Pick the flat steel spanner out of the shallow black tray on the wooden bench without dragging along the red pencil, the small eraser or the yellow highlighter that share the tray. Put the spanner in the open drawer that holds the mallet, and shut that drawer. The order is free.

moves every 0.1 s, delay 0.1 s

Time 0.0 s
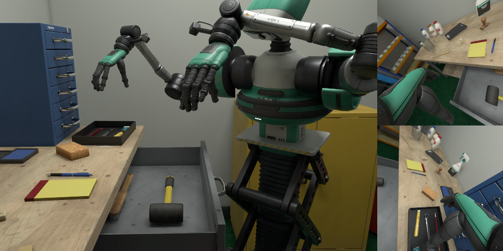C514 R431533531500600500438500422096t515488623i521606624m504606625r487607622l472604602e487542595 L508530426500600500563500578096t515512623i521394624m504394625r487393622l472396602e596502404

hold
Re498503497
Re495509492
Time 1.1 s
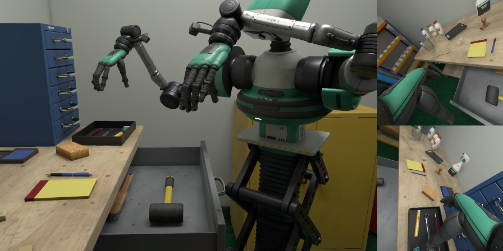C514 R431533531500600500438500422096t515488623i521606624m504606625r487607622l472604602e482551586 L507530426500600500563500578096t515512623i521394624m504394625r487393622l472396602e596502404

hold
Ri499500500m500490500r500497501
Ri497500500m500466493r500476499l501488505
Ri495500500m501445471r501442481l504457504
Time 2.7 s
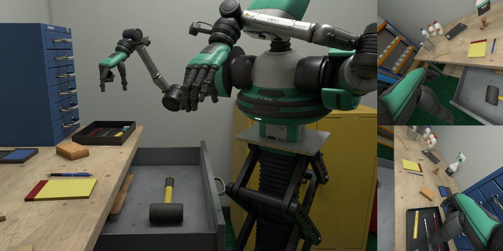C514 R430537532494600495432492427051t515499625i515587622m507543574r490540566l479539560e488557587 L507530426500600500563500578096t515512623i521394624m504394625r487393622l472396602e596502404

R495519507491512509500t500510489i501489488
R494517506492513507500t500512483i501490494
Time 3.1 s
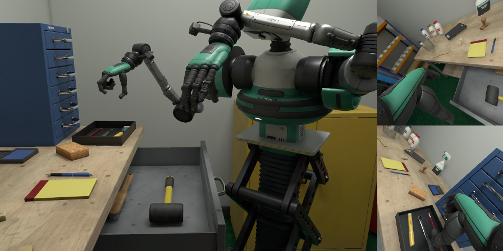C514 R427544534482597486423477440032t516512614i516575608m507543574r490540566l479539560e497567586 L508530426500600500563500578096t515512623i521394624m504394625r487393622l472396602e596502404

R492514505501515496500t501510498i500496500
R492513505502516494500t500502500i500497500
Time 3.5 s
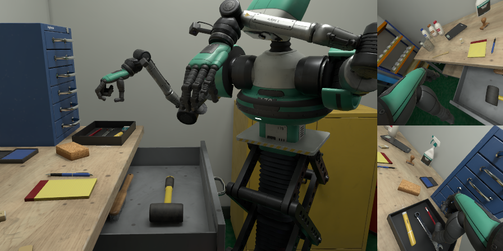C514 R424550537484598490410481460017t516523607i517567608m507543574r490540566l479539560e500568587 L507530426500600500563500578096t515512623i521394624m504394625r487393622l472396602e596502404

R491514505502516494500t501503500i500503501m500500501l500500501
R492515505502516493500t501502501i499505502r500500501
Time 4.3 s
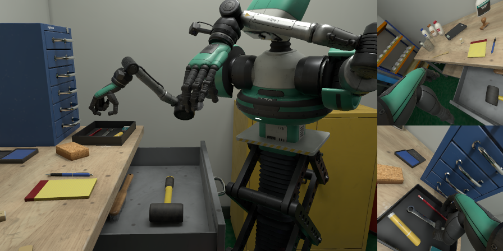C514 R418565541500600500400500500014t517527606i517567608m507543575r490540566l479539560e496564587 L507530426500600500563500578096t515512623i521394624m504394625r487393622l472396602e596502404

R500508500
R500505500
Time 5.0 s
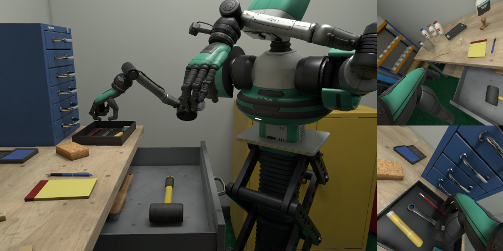C514 R418569541500600500400500500014t517527606i517567608m507543575r490540566l479539560e498565588 L507530426500600500563500578096t515512623i521394624m504394625r487393622l472396602e596502404

R498515502
R498521502
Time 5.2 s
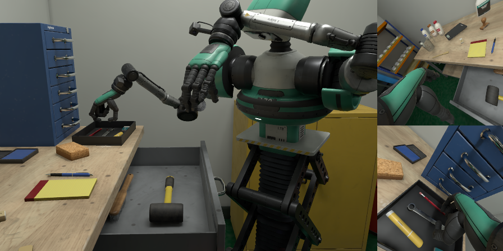C514 R417572542500600500400500500014t517527606i517567608m507543575r490540566l479539560e498566588 L508530426500600500563500578096t515512623i521394624m504394625r487393622l472396602e596502404

R499523502
R500520501
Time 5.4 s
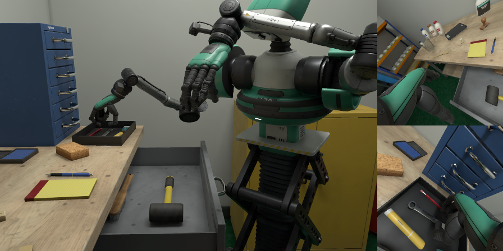C514 R417576542500600500400500499014t517527606i517567608m507543575r490540566l479539560e500567588 L507530426500600500563500578096t515512623i521394624m504394625r487393622l472396602e596502404

R500513500
R500507500
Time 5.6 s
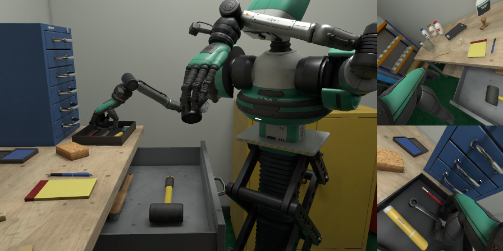C514 R417581542500600500400500500014t517527606i517567608m507543575r490540566l479539560e503569588 L507530426500600500563500578096t515512623i521394624m504394625r487393622l472396602e596502404

hold
hold
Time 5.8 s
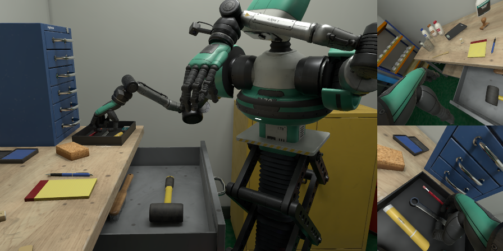C514 R417581542500600500400500500014t517527606i517567608m507543575r490540566l479539560e504569588 L507530426500600500563500578096t515512623i521394624m504394625r487393622l472396602e596502404

hold
hold
hold
R500499500
hold
R500499500
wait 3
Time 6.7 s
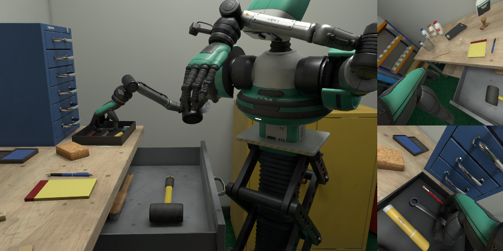C514 R417581542500600500400500500014t517527606i517567608m507543575r490540566l479539560e503569588 L507530426500600500563500578096t515512623i521394624m504394625r487393622l472396602e596502404

R500502500
R500504500
R500505500
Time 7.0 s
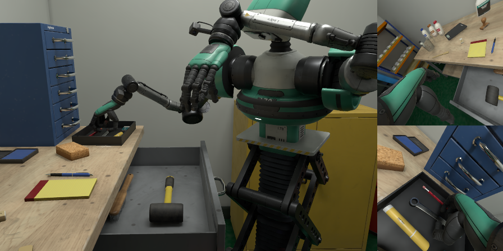C514 R417582542500600500400500500014t517527606i517567608m507543575r490540566l479539560e504569588 L507530426500600500563500578096t515512623i521394624m504394625r487393622l472396602e596502404

R500505500
R501505500
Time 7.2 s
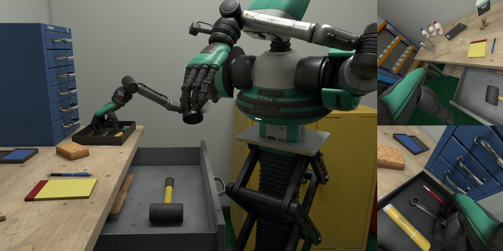C514 R417583542500600500400500500014t517527606i517567608m507543575r490540566l479539560e504569588 L507530426500600500563500578096t515512623i521394624m504394625r487393622l472396602e596502404

R501505500
R500505500
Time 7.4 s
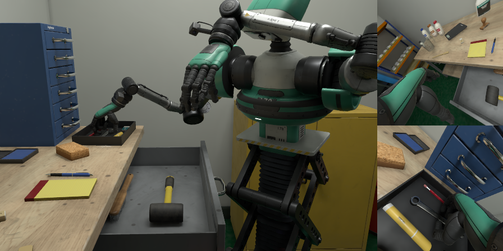C514 R417584542500600500400500500014t517527606i517567608m507543575r490540566l479539560e504570588 L507530426500600500563500578096t515512623i521394624m504394625r487393622l472396602e596502404

R500505501
R500499500
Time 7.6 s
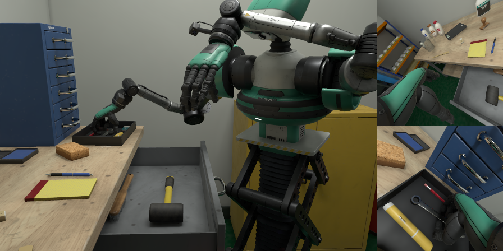C514 R417585542500600500400500500013t517527606i517567607m507543575r490540566l479539560e505570588 L508530426500600500563500578096t515512623i521394624m504394625r487393622l472396602e596502404

R500499500
hold
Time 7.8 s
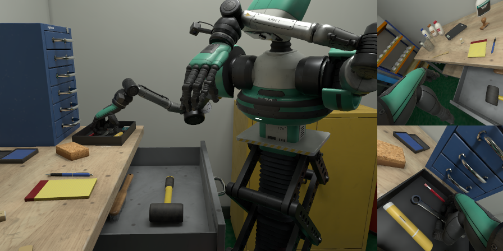C514 R417584542500600500400500500013t517527606i517567607m507543575r490540566l479539560e505570588 L508530426499600500563500578096t515512623i521394624m504394625r487393622l472396602e596502404

hold
hold
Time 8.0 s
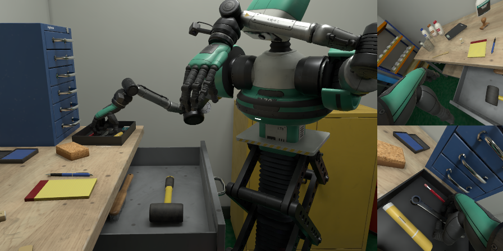C514 R417585542500600500400500500013t517527606i517567607m507543575r490540566l479539560e505570588 L507530426500600500563500578096t515512623i521394624m504394625r487393622l472396602e596502404

hold
Rt500504500i500496500
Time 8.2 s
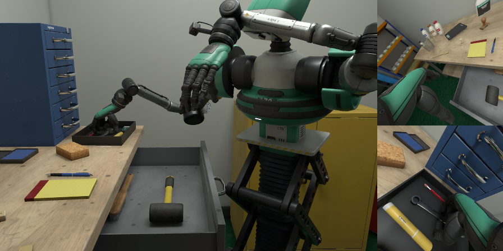C514 R417584542500600500400500500014t517527606i517567608m507543575r490540566l479539560e505570588 L508530426500600500563500578096t515512623i521394624m504394625r487393622l472396602e596502404

Rt500505500
Ri500495500
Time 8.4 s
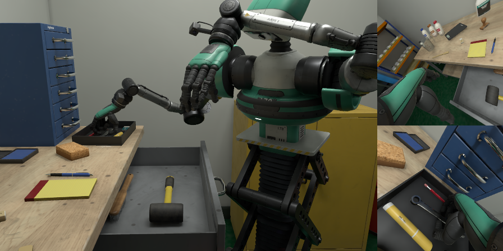C514 R417584542500600500400500500009t517530606i518564607m507543575r490540566l479539560e505570588 L507530426500600500563500578096t515512623i521394624m504394625r487393622l472396602e596502404

Ri500495500
Rt500501500i500495500
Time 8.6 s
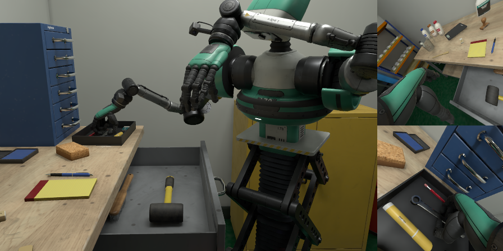C514 R417584542500600500400500500007t517531606i518563608m507543575r490540566l479539560e505570588 L507530426500600500563500578096t515512623i521394624m504394625r487393622l472396602e596502404

Rt500502500i500495500
Rt500503500i500495500
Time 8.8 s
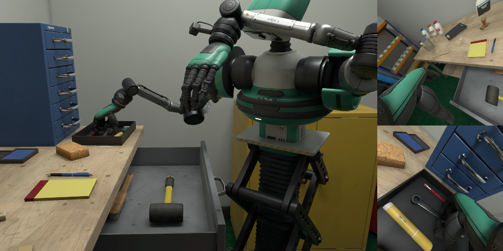C514 R417584542500600500400500500005t517532607i518560608m507543575r490540566l479539560e505570588 L508530426500600500563500578096t515512623i521394624m504394625r487393622l472396602e596502404

Rt500499500i500499500
Rt500501498i500498498m500500499r500500499l500500499
Rt501504497i501496497m500500497r500500497l501500497
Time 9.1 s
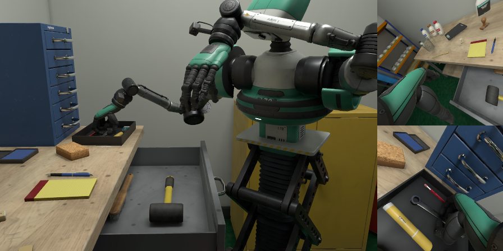C514 R417584542500600500400500500004t517532607i518558608m507543575r490540566l479539560e505570588 L508530426500600500563500578096t515512623i521394624m504394625r487393622l472396602e596502404

hold
R500499500t501504499m500500497r500500497l501500497
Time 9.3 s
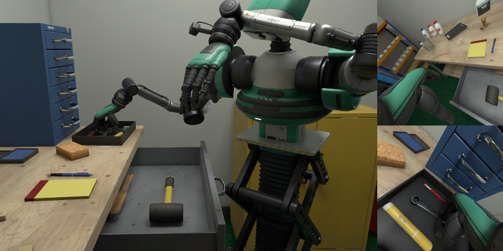C514 R417584542500600500400500500002t518533606i518558607m507543573r490540564l479539558e505570588 L507530426500600500563500578096t515512623i521394624m504394625r487393622l472396602e596502404

R500496500t500503499i501496499m500500497r500500497l500500497
R500491500m500500497
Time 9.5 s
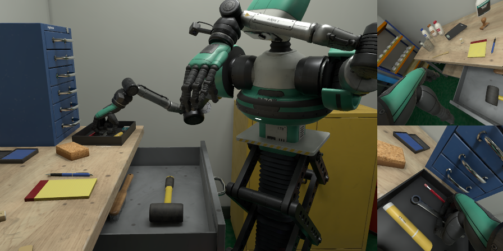C514 R417584542500600500400500500002t518534606i519558607m507543570r490540562l479539556e504570588 L508530426500600500563500578096t515512623i521394624m504394625r487393622l472396602e596502404

R500485500m500500497r500501497l500501498
R500479500
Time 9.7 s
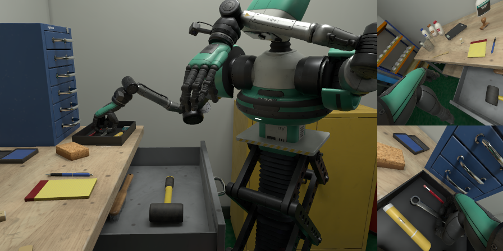C514 R417582542500600500400500500002t518533606i519558608m507543569r490540561l479539555e504570588 L507530426500600500563500578096t515512623i521394624m504394625r487393622l472396602e596502404

R500470500t500506497i500494497m500500497r500501498l500501498
R500467500m500500497r499501498l500501498
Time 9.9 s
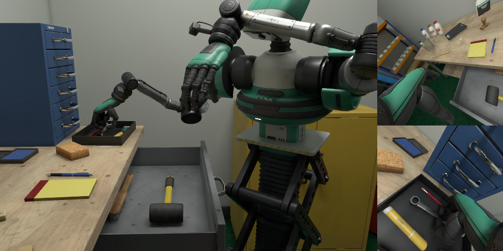C514 R417577542500600500400500500002t518534606i519558608m507543568r491541559l479540554e502569588 L507530426500600500563500578096t515512623i521394624m504394625r487393622l472396602e596502404

R500472500
R500481501i501494497m500501498r500501498l500501498
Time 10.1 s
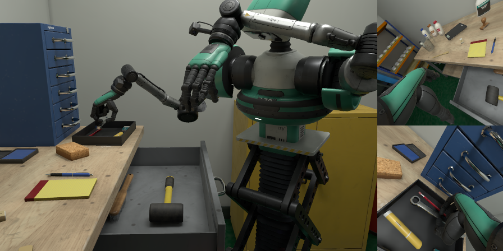C514 R417570542500600500400500500002t518534606i518557608m507543565r490542558l479541552e499567588 L507530426500600500563500578096t515512623i521394624m504394625r487393622l472396602e596502404

R500490501
R500497500
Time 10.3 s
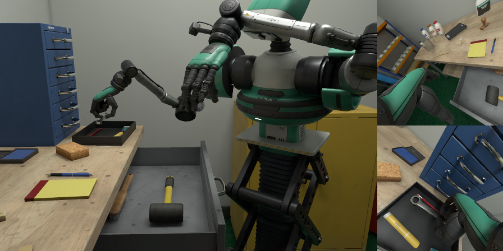C514 R417567542500600500400500500002t518534606i518557608m507544564r490542557l478542551e496565587 L507530426500600500563500578096t515512623i521394624m504394625r487393622l472396602e596502404

Rm500501499r499501499
hold
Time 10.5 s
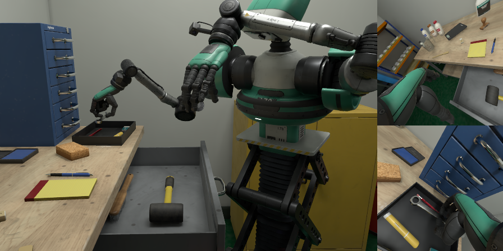C514 R417567542500600500400500500002t518534607i518557608m507544564r490542557l478542551e496565587 L507530426500600500563500578096t515512623i521394624m504394625r487393622l472396602e596502404

hold
R506499490500498500500 L504506503500502499500t500499500i500501500m500501500r500501500l500501500
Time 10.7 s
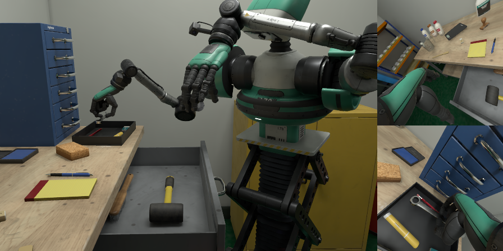C514 R417567542500600500400500500003t518534607i518557608m507545563r490543556l478542551e496565587 L507530426500600500563500578096t515512623i521394624m504394625r487393622l472396602e596502404

R512499478500495500500 L507512507501504499500t500494501i500506501m500507500r500507500l500505503
R518499466500492500500e495497500 L510517509502505498500t500489501i500511501m500512500r500512500l500508504
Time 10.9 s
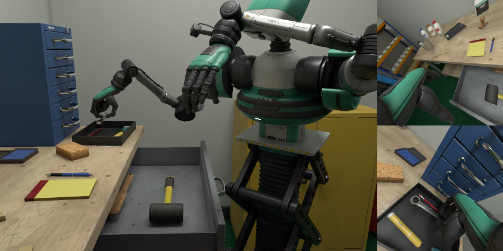C514 R418567539500600500400500497003t518534607i518557608m507545563r489543556l478542551e496565587 L508531427501600500564500577096t515511623i521396625m504394625r488394622l472397603e596503404

R522499458500491500500e492495499 L512519510502506498500t500485501i500514501m500512500r500512500
R525500453500490500500e489494496 L513522512502507498500t500487500i500512500m500512500r500512500l501507503
